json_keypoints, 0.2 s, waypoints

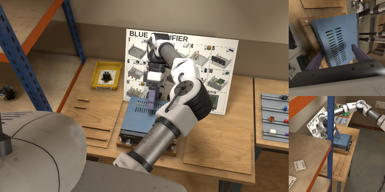R 724 -43 108, -61 0 -79, -79 0 61, 90. Base. Camera 75 -190 961, 61 17 -77, 21 -98 -4
{"arm": {"points": [797.2, -42.9, 202.9, 767.1, -42.8, 74.3, 679.9, -43.2, 142.1]}, "base": [0.0, 0.0, 0.000]}

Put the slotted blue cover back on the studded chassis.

{"arm": {"points": [803.0, -42.5, 209.3, 771.9, -42.6, 81.0, 685.3, -42.9, 149.5]}}
